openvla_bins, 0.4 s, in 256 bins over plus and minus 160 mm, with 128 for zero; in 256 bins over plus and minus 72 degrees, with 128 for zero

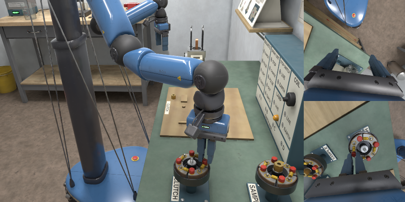R 140 143 696, 5 87 48, -92 -15 36, 12. L 54 -299 1444, 5 87 49, -30 -45 84, 94. Base. Camera 593, -5 -87 -48

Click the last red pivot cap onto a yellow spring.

128 128 128 128 128 128 74 128 128 128 128 128 128 255 128 128 128
